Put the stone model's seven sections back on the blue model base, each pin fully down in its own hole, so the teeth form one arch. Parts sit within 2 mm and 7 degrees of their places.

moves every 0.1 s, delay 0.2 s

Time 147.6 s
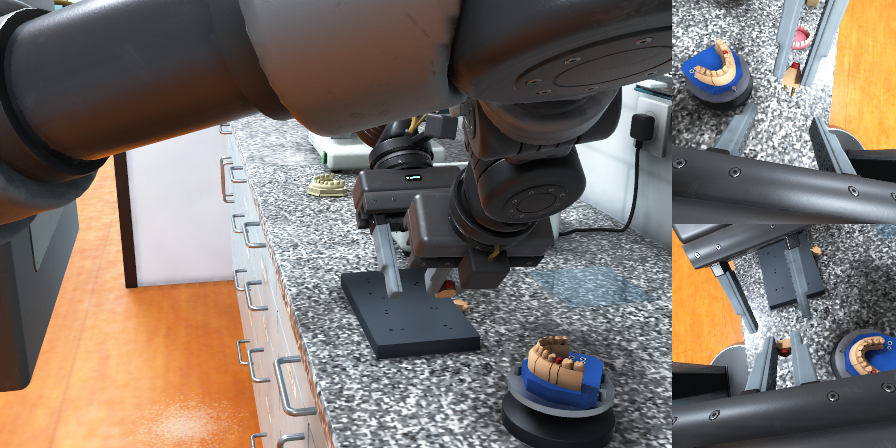C518 R524569420488574566599507510016e517493317 L521575430515573433403497476053e482527531

R530507502477540520500 L528524560522466525500
R531506502477542518500 L528524561523463523500e514468474
R530506501477544515500e502490553 L527523560524462519500e515460467
R530506501477546512500e500493556 L527522560525461515500e516461460
R530505502478546508500e498498558 L523522552522467510500e516477461
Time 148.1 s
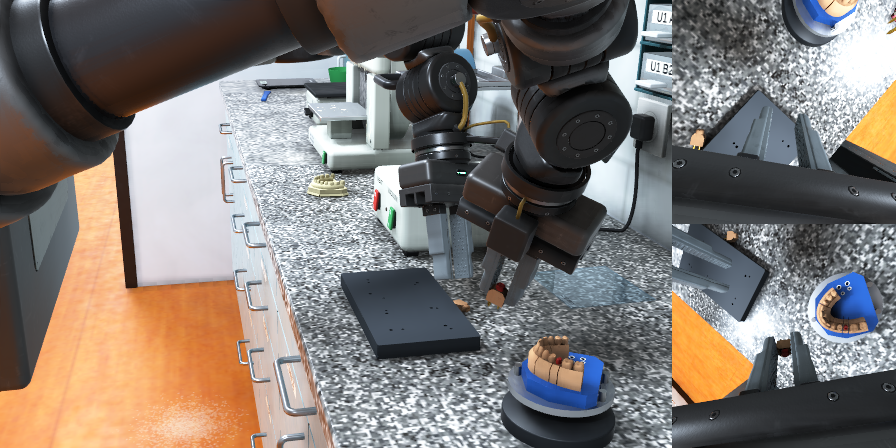C518 R539572420492591541576532443016e519487336 L533584457507593465433478429027e486515525

R530506502479546505500e497504560 L518522541518475505500e514495468
R527507502482542502500e495508557 L511518523511486502500
R522509502485536500500 L504513510505494501500
R514510501489524499500 L500507502
R508509500494513499500
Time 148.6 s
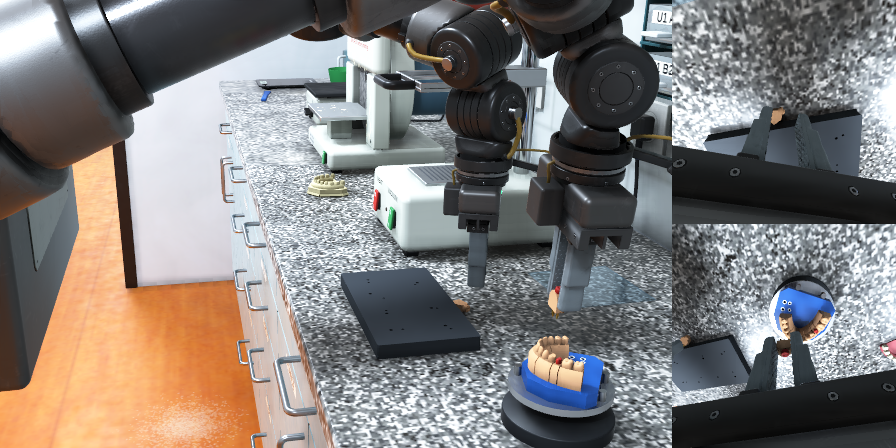C518 R555575421498600507499507400016e518489370 L543595480500600499479499402027e493507509

L500500499
hold
R500500499
hold
hold
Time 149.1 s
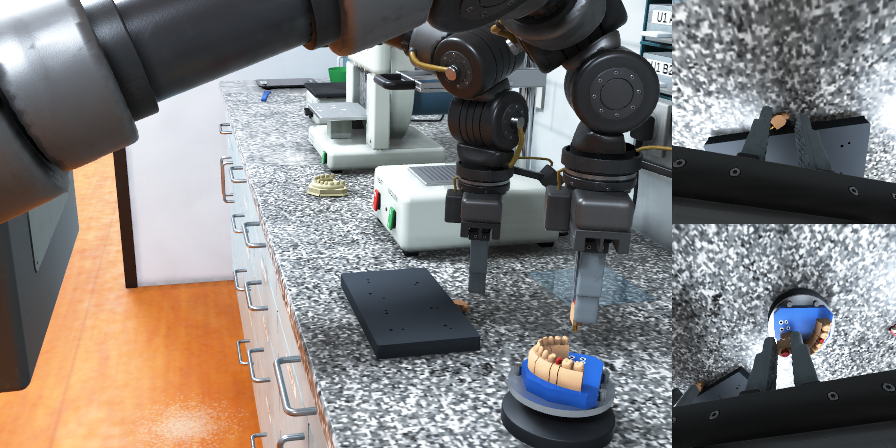C518 R558578421500600500481499402016e517492375 L543596481500600500480500402027e493508509

R500503500 L499500500500497500508
R501507500 L498500501500494500500
R501511500 L497501502500489500500
R500513500 L496502502500486500500e497498506
R499512500 L494502502500485500500e497495505
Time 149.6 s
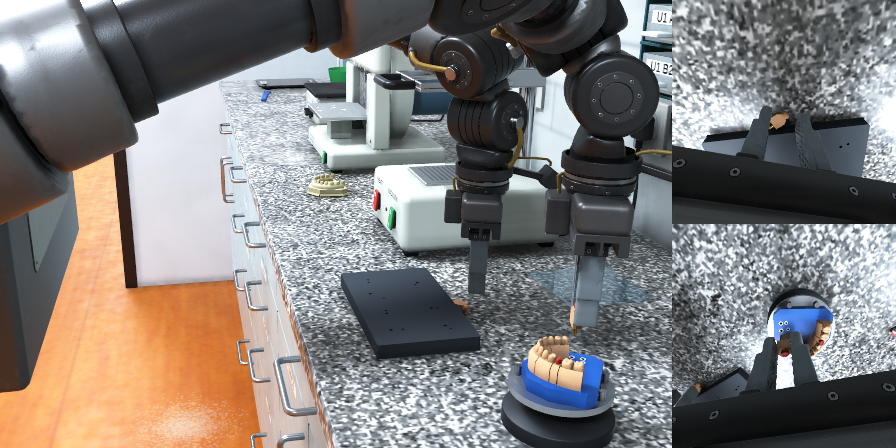C518 R558580421500600500482500402016e518493375 L543596481500600500484500401034e493508510

R499509500 L494502502500485500500e497498506
R499506500 L495504502500486500500e499503504
R499505500 L497509502500489500500
R500504500 L498513502500494500500
R500504500 L499515501
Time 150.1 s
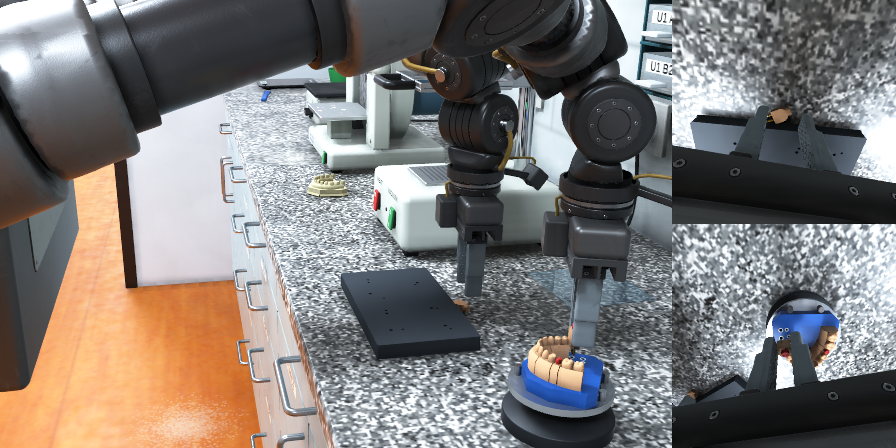C518 R558585421500600500482500402016e519496375 L540598482500600500512500401035e492509513

R500503500 L500513500
L500509499
hold
L500501500500500499465
hold
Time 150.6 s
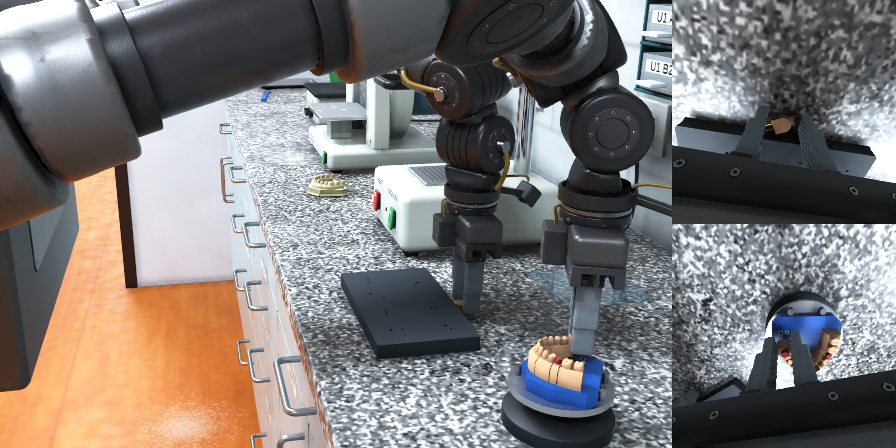C518 R558587421500600500482500402016e519497375 L540604482500600500515500401035e492513513

L500500500500500500500
hold
hold
hold
hold
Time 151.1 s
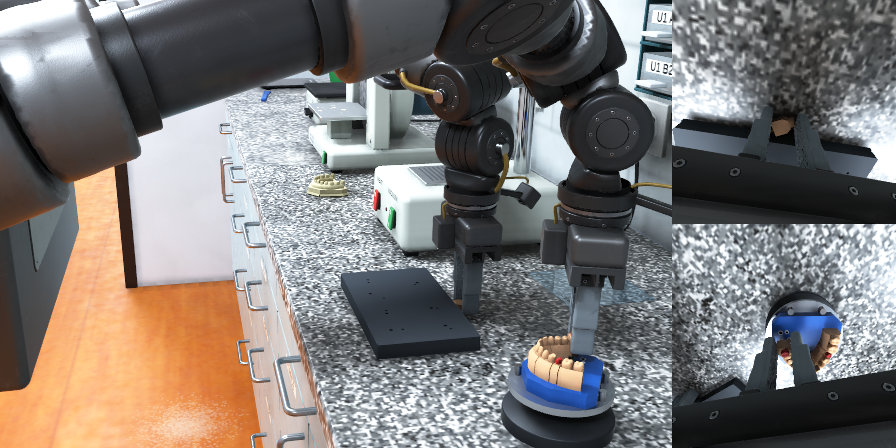C518 R558587421500600500482500402016e519497375 L540604482500600500515500401025e492513513

L501500501
L503499501
L507499502
L510499502
L511500502
L510500502
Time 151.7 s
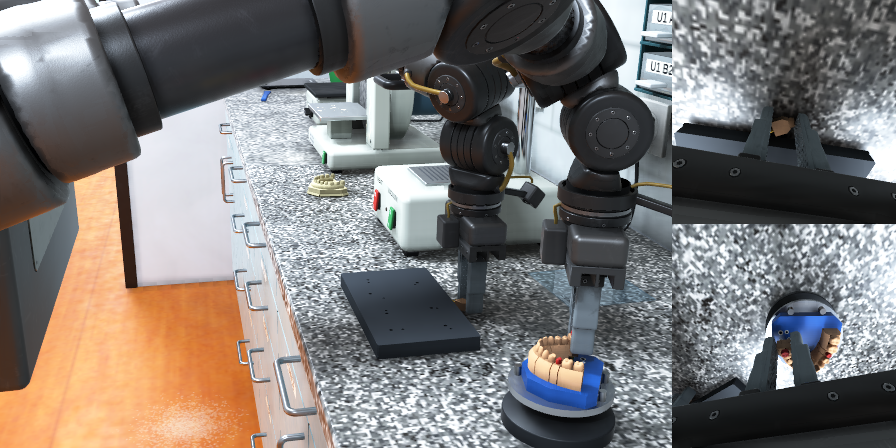C518 R558587421500600500482500402016e519497375 L542604483500600500515500401025e492513512

L507500501
L504500501500500500515
L501500500500500500510
L500500500
hold
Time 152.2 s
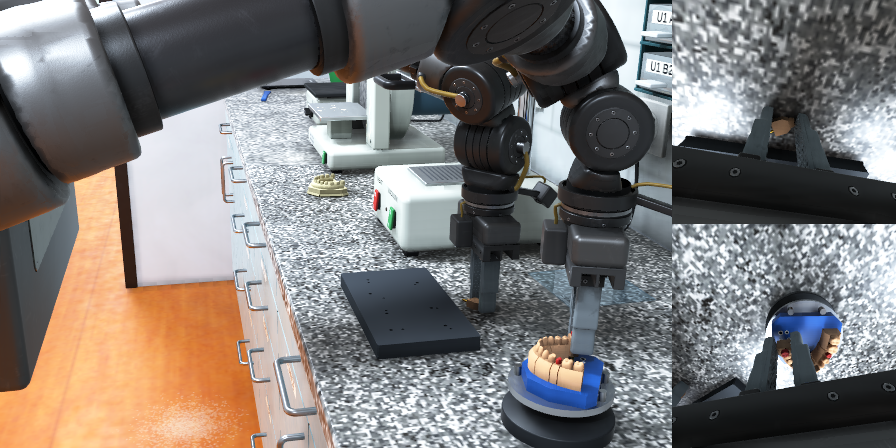C518 R558587421500600500482500402016e519497375 L546604484500600500515500401025e494514508

hold
L500498500
L500495500
L500487500
L500481500500503500491
L499481500500513500500
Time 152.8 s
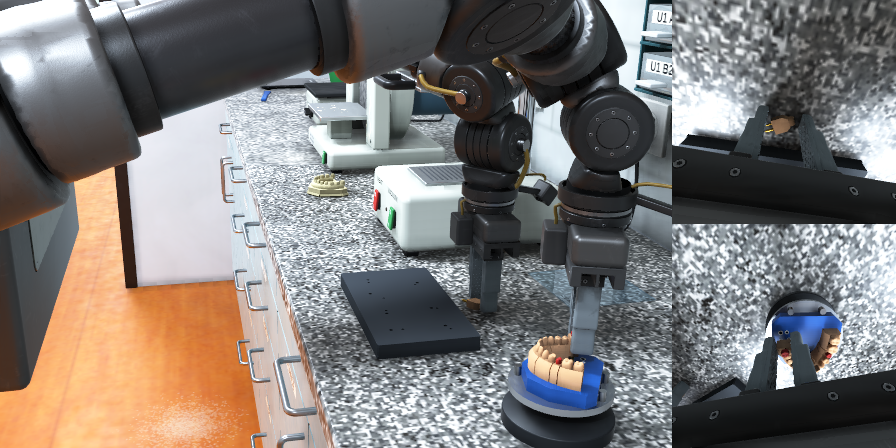C518 R558587421500600500482500402016e519497375 L546603484500600500515500401035e494513508

L497486501500524500500e497483500
L496492502500537500500e497483500
L495498503501545500500
L495500503501549500500
L496500502500546500500
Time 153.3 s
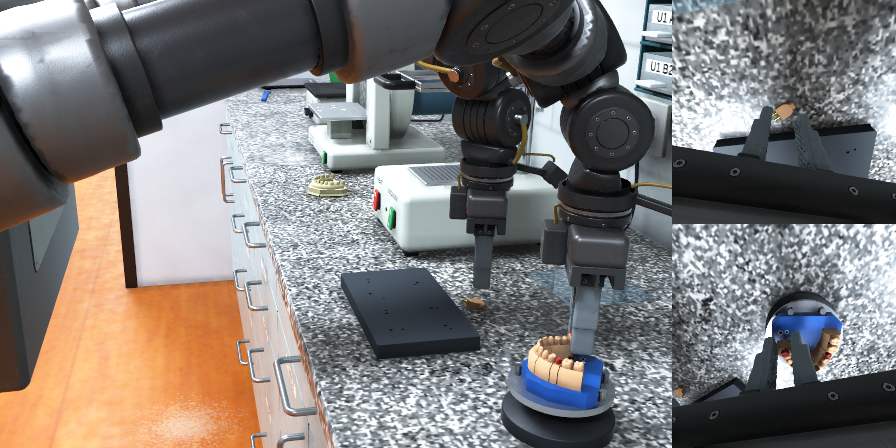C518 R558586421500600500482500402016e519497375 L545596484500600500475500403026e492506509

L497500502500536500500
L498500501500524500500
L498500501500512500500
L499500500
hold
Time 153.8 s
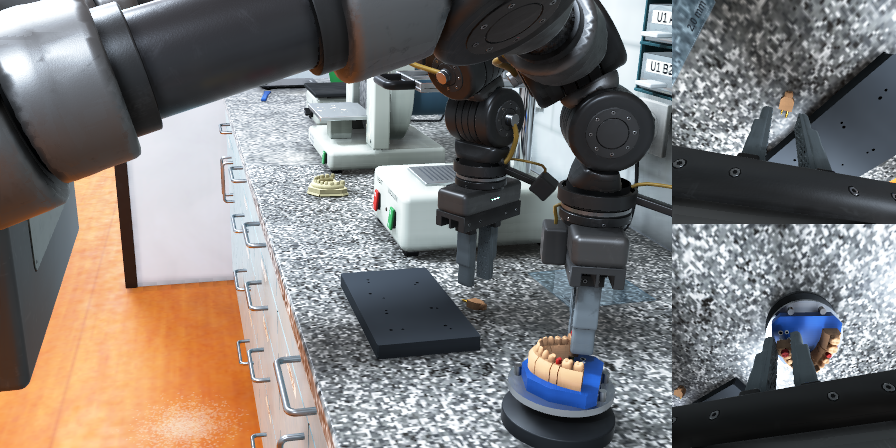C518 R558587421500600500482500402016e519497375 L543596485500600500422500437026e491502509

hold
R500501500 L498503501500498500500
R500502500 L496506503501498500500
R500504500 L496511504501498500500e500504502
R500505500 L497514503500498500500e500506503
R500505500 L498515501e501510503
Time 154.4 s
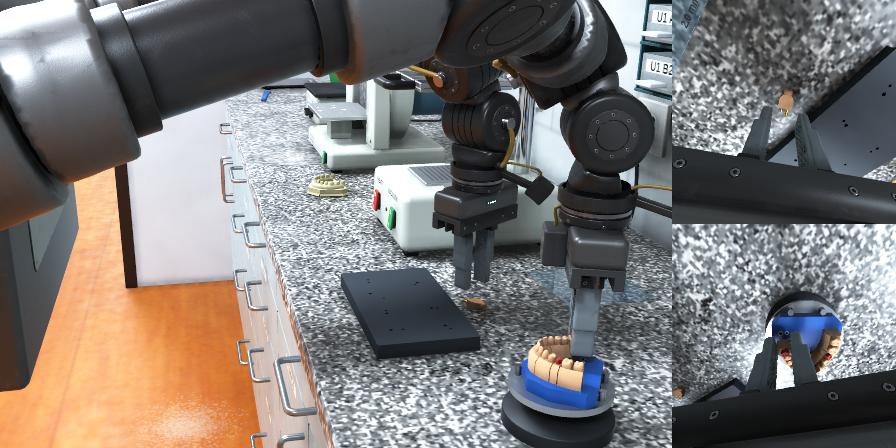C518 R558587421500600500482500402016e519497375 L542598486501600501423501437026e491502510

R500504500 L499512500e501510503
L500509500e501509502
R499502500500500500515 Le501508502
R499502500500500500507
hold
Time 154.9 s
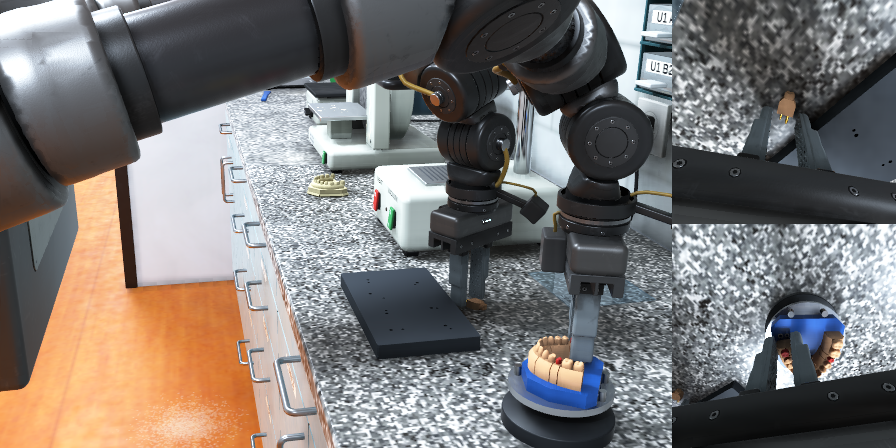C518 R558588421500600500482500402016e520498375 L542604486500600501424501436026e492506511

R500501500
L499500500
L499500500501500500474
hold
L500500500500500500500
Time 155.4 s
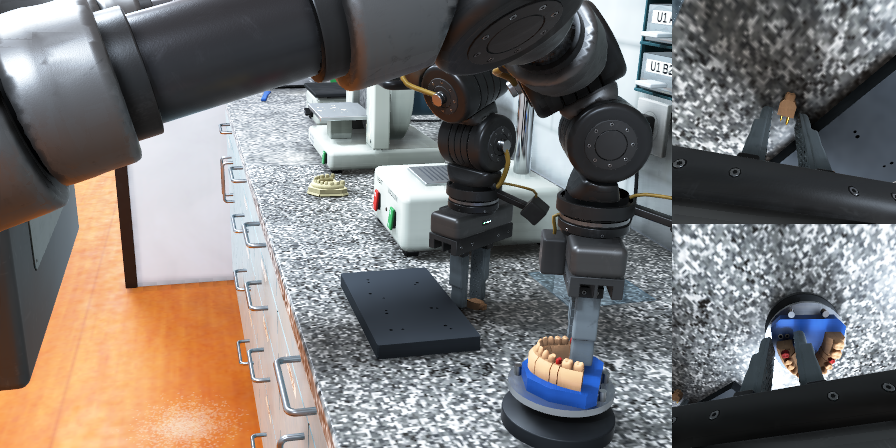C518 R558589421500600500482500402023e520498375 L542604486501600501424501435026e492508512

hold
hold
hold
R500497500 L500500500
R500492500 L500499500
R500485500 L500494500
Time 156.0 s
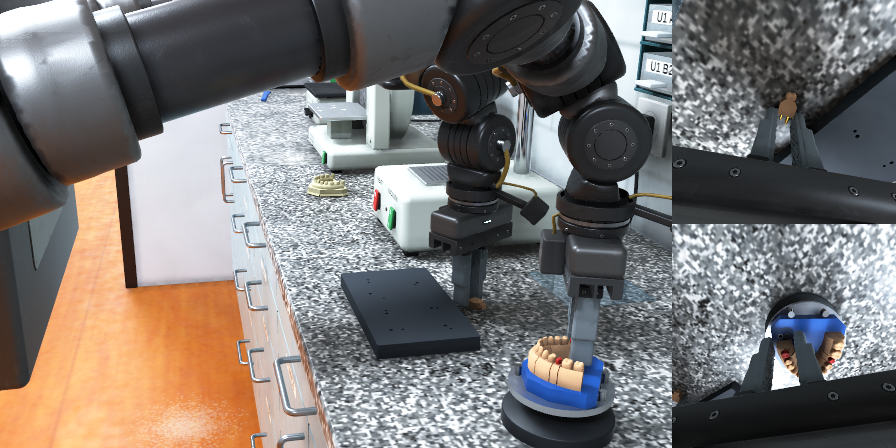C518 R558589421500600500482500402023e520498375 L542604486501600501424501435016e492507512

R500477500 L500486500
R499477500 L500480500
R499484499 L500479499
R500492500 L500484499
L500492500
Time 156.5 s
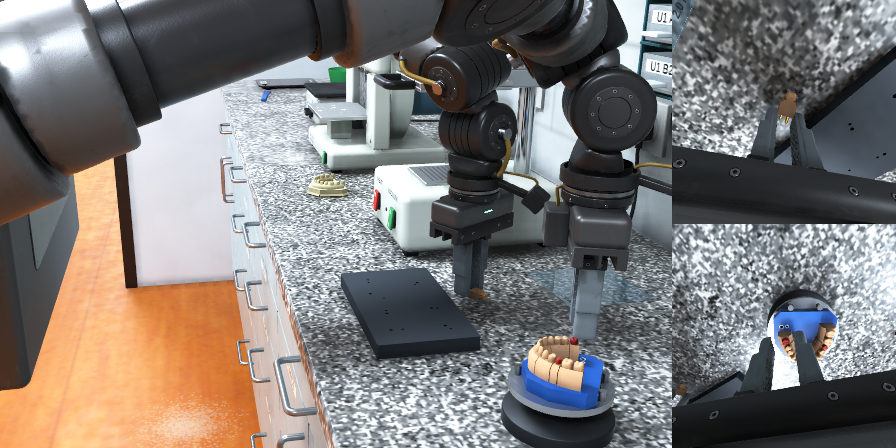C518 R558581421500600500482500402023e518493375 L542599486501600501424501435016e491505512

hold
hold
R499500500
R498500499501499500506 L499499498
R495498498503492500500 L496497488496502499500
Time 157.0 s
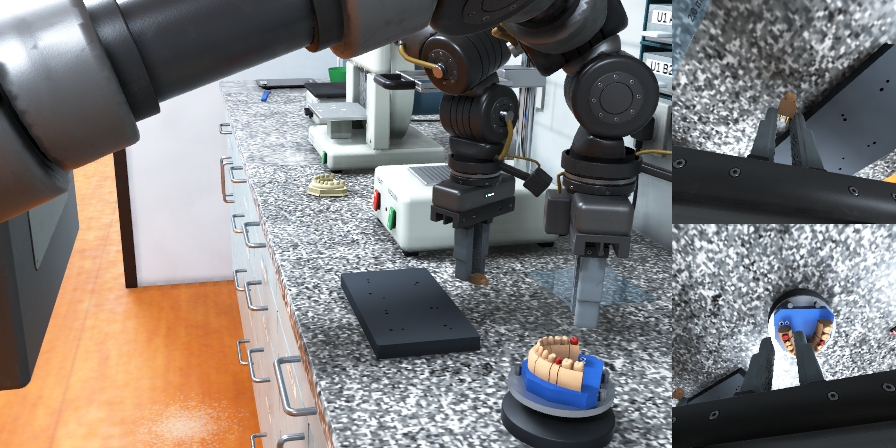C518 R558579421500600500482500402023e518492375 L542595486500600501424501435016e490502512

R490495497507483501500 L493493475492505498500
R482491496512470500500 L487488459486509496500
R475488494517460498500 L482483445481512494500e488499522
R470486493520455495500 L479480436478514493500e488502523
R469485493521454492500 L479479434477515492500e490506520
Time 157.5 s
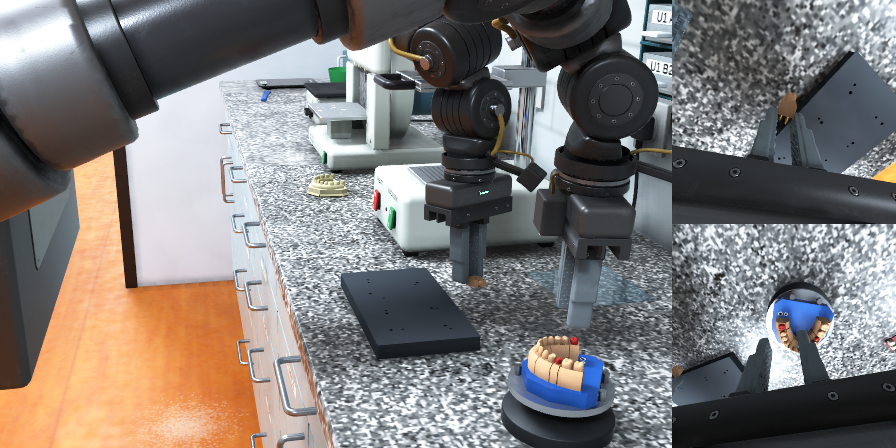C518 R554578421499600509505509401029e519489365 L539593477503599491419497441016e488501516

R470486493521455489500e495494441 L480479435478514491500e493513518
R471486494521456486500e493498444 L480479436478513490500e495517515
R471486494522457483500e492503445 L480478437478512489500e498520511
R470485493523458480500 L480479439479512488500e500521507
R471485492522460478500 L484483451483509490500e501519504
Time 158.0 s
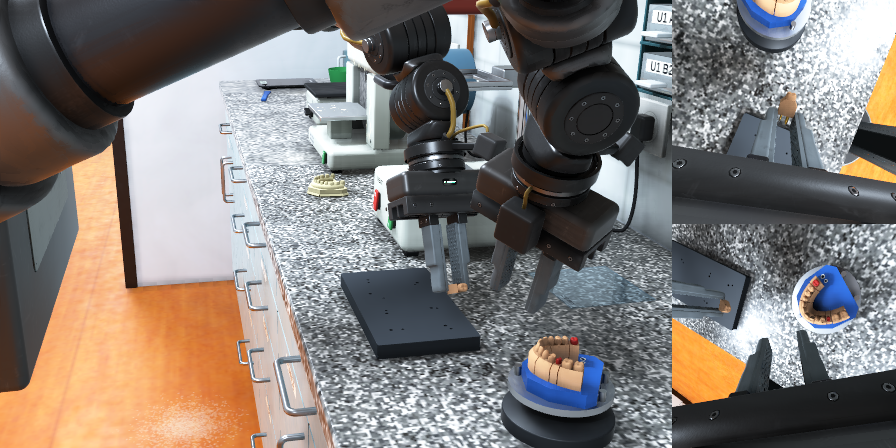C518 R539571417495591540576530442029e518485334 L529582445511588454407493465016e484505525

R472487493522463477500 L489488465487506493500e502516500
R478493498518472480500 L495493482493503496500
R484499503512482486500 L498498494
R491502506506490492500
R496503505
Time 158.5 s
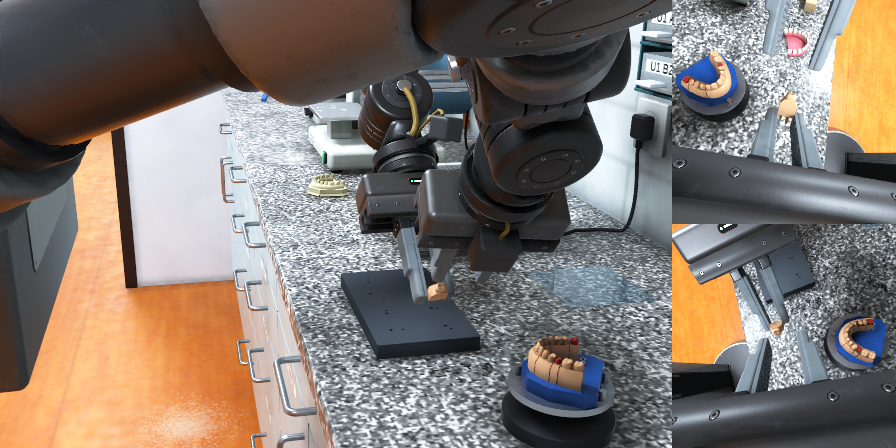C518 R524564414490573568599500514029e513492310 L522575423515571431402500479016e485513526

hold
hold
hold
hold
R500503503500501501493
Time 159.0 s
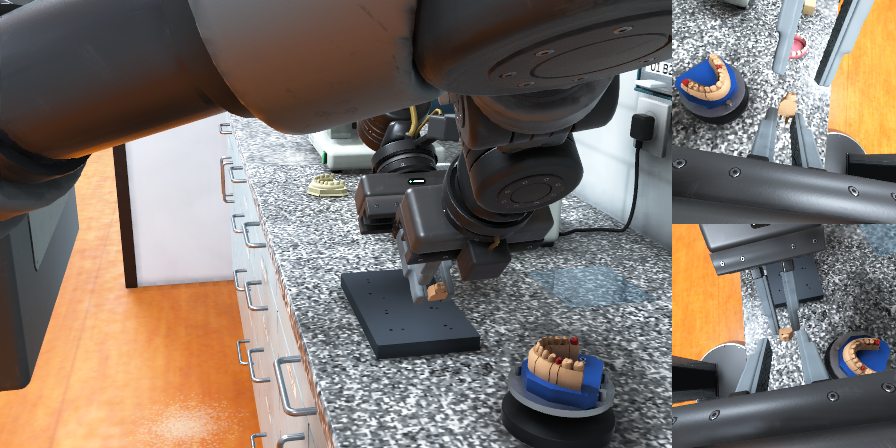C518 R522565416489571570598495519029e514493310 L522575423515571431402500479016e485513526

R500506507500501502500
R500510510500501502500
R499513512500501501500
R498512511500501501504
R498508509
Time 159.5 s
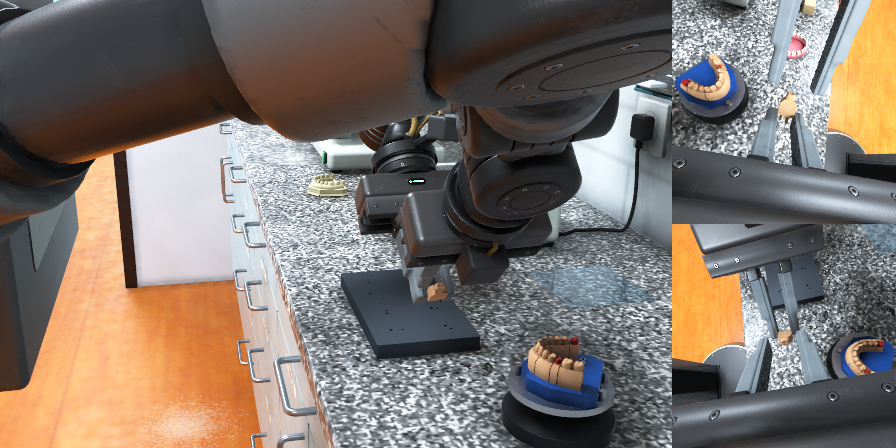C518 R522567418489571570598497518028e515494312 L522575423515571431402500479016e485513526

R499505505
hold
hold
R500500500500500500478
hold
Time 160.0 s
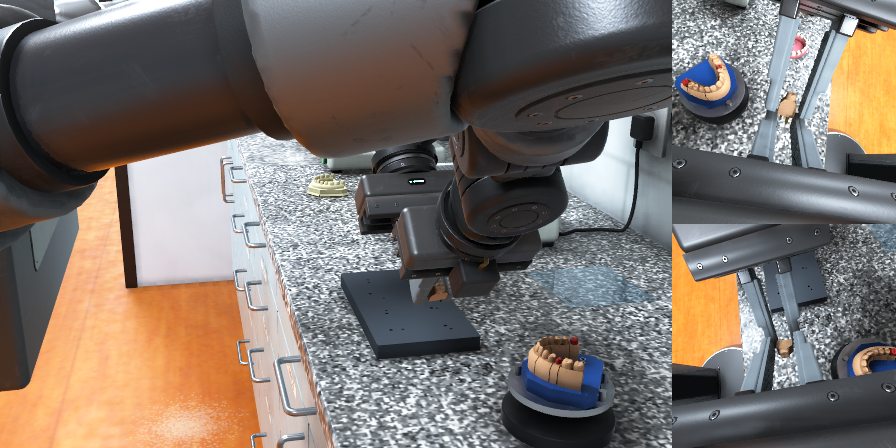C518 R522571422489571570598498517022e518497316 L522575423515571431402500479016e485513526

hold
hold
L500500500500500500515
L500500500500500500508
hold
hold
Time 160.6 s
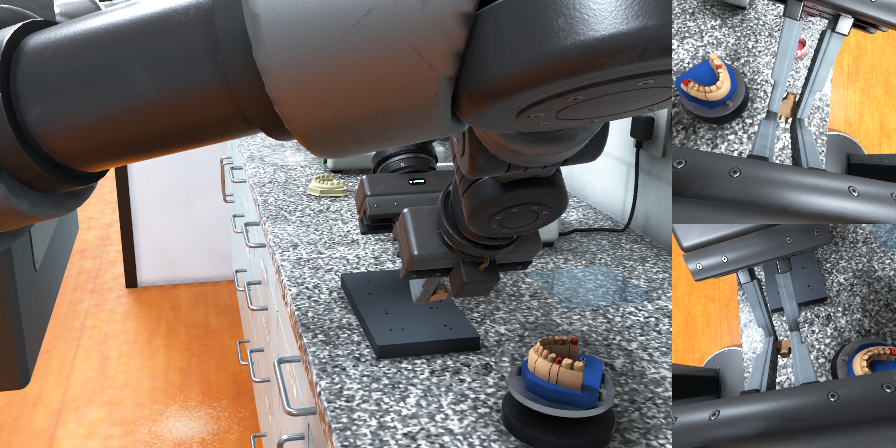C518 R522571422489571570598498518016e518497316 L522575423515571431402500479016e485513526

L499500500500500500530
L499501501
L499503503
L499505506
L499506506
